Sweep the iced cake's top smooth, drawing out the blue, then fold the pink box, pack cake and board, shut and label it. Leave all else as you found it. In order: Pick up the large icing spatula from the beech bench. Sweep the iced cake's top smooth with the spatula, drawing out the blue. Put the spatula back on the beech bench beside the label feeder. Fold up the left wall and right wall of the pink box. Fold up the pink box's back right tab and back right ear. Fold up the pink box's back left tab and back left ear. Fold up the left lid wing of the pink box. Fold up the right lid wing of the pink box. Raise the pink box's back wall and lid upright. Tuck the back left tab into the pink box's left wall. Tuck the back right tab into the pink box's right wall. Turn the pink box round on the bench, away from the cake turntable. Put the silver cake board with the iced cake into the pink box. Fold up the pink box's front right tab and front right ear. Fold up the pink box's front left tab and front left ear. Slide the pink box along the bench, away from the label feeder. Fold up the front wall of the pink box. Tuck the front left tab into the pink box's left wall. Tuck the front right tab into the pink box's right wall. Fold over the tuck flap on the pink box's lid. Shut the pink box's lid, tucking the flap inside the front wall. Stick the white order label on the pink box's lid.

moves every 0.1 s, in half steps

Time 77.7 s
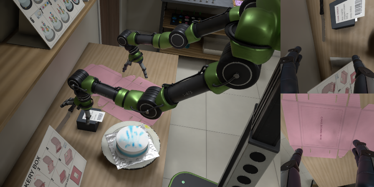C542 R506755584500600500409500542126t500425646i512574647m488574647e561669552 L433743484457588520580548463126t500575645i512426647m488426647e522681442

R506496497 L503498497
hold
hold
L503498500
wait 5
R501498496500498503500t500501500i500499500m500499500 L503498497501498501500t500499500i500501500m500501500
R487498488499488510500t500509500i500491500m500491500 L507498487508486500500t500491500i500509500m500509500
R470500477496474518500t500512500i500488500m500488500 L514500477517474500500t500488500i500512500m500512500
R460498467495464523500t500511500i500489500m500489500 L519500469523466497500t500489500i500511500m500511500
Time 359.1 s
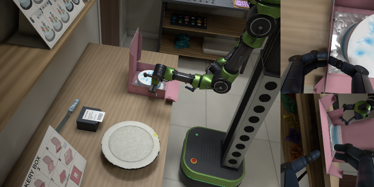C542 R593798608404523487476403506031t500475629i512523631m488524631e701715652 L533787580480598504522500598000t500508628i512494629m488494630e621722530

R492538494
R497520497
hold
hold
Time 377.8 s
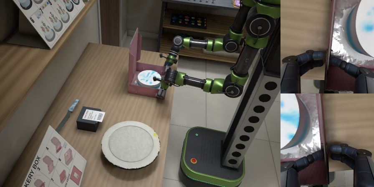C542 R560793638474597506521499598017t500482628i512516630m488516630e661724632 L547792577475597505521500598017t500517629i512484630m488484630e636724524

Rt500500502i500503500m500503500
Rt500500501
R506486498t500491501i500509500m500509500 L506486498t500509500i500491500m500491500
R512464497t500486500i500513500m500514500 L512464497t500513500i500487500m500487500
R518434497500500508500 L517436495503502503500
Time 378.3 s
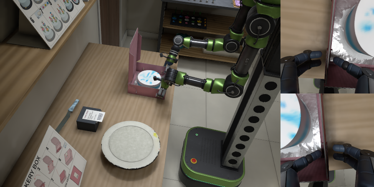C542 R561791638475597506521499598030t500476630i512523631m488523630e662724631 L547790577475597505521500598031t500525629i512477631m488477630e637724524

R524408496502498522500 L523410494506502509500t500507500
R529392492503496536500m500503500 L527394491509502512500
R530384488503496545500 L527384491510502514500
R525382485504496548500 L522382488510502516500i500499500
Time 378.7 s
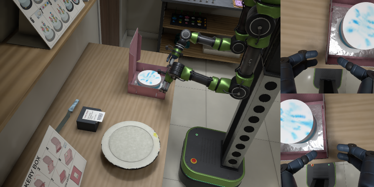C542 R564774637459591507519502598045t500468629i512530630m488530630e674724628 L551774576469595510522497598044t500531629i512470631m488470630e645724521

R518382481504496548500 L519384487510502516500
R512382476504496548500 L514384484510504516500
R509384473504496548500 L512384482510504516500
R507384469505496550500 L511384479508502516500
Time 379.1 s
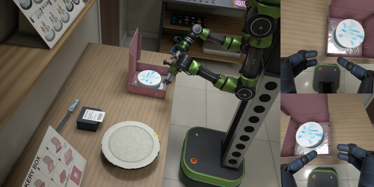C542 R566754633436576507516504599045t500468629i512530630m488530630e688721624 L553754573461591516524494597045t500531629i512470631m488470630e651723519

R506384467505496550500 L509382479510502516500
R505402472503496543500 L508404483507502513500
R504438483 L505440488
R500472492501498512500
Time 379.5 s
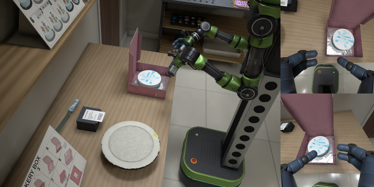C542 R567738629419559507513506599045t500468629i512530630m488530630e697718623 L554738570454586520526491596045t500531629i512470631m488470630e652723519

R499492498 L501492498501500502500
L500498500
hold
hold
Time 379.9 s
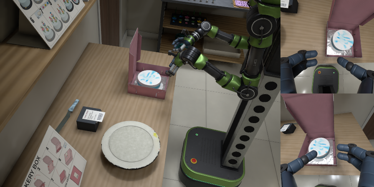C542 R566737629418557507513505599045t500468629i512530630m488530630e697718623 L554737570453586521526491596045t500531629i512470631m488470630e653723519

hold
hold
hold
L500502500
hold
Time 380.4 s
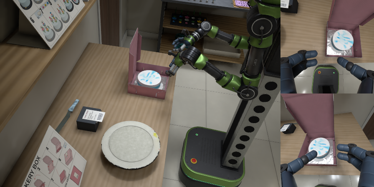C542 R566737629418557507512505599045t500468629i512530630m488530630e697718623 L554737570453586520526491596045t500531629i512470631m488470630e653723519

hold
hold
B501499500
B508494504
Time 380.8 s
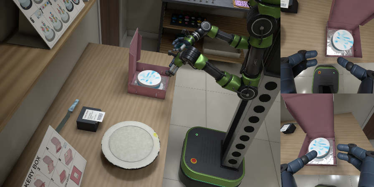C542 R566736629418557507512505599045t500468629i512530630m488530630e697718623 L554737570453586521526491596045t500531629i512470631m488470630e652723519

B520486510
B530480514
B531479514
B523484510
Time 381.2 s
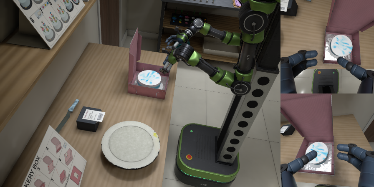C542 R554737636418557504509506599045t500468629i512530630m488530630e687718634 L544738577453586518522491597045t500531629i512470631m488470630e646723528

B510493505
hold
hold
hold
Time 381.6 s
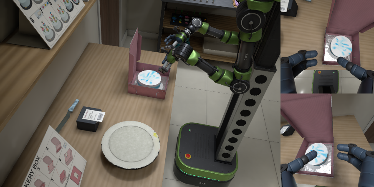C542 R555736635418557504508505600045t500468629i512530630m488530630e685718636 L545737576452586519522491597045t500531629i512470631m488470630e645723530

hold
hold
hold
hold
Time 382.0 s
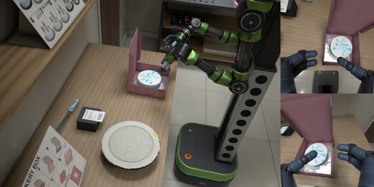C542 R552737637418557503508506600045t500468629i512530630m488530630e684718636 L543738578453586518522491597045t500531629i512470631m488470630e644723530

hold
hold
hold
hold
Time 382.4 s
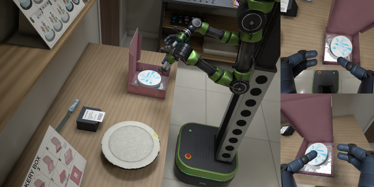C542 R553736636418557504508505600045t500468629i512530630m488530630e684718636 L544737577452586518522491597045t500531629i512470631m488470630e644723530

hold
R500502502 L500502502
R502510500e500510500 L502510500e500510500
R502526500e500528500 L504526499e500528500
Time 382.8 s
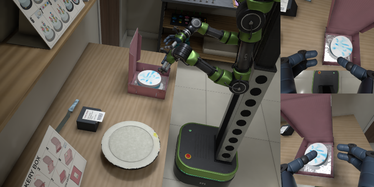C542 R553738636418557503508506600045t500468629i512530630m488530630e684718636 L544738577453586518522491597045t500531629i512470631m488470630e644723530

R502544500e500544500 L502544500e500544500
R502558500e500552500 L502558500e502552500
R502564500e502554500 L500564500e504554499
R502562500e502554500 L500562500e504554499
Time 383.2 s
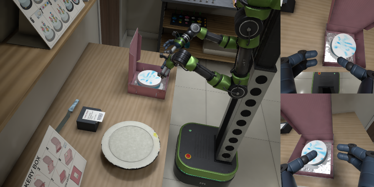C542 R553747636418557503508505600045t500468629i512530630m488530630e684726636 L544748577453586518522491597045t500531629i512470631m488470630e645731530

R502552500e500554500 L502552500e500554500
R502538500e498554500 L502538500e494554501
hold
hold
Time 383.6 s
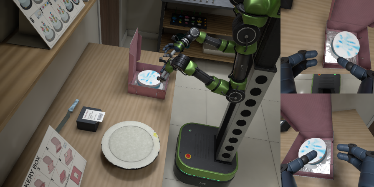C542 R553753636418557503508506600045t500468629i512530630m488530630e684735636 L544754577452586518522491597045t500531629i512470631m488470630e644739530

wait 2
E500501
E499503
E498505
hold
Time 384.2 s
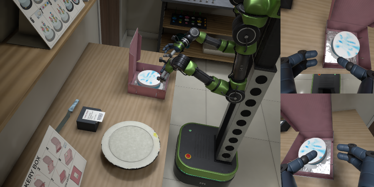C542 R553753636418557503508505600045t500468629i512530630m488530630e684735636 L544754577452586518522491597045t500531629i512470631m488470630e644740530

hold
hold
hold
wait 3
R467484479503504514500t500505500i500495500m500495500 L483470524502502500500
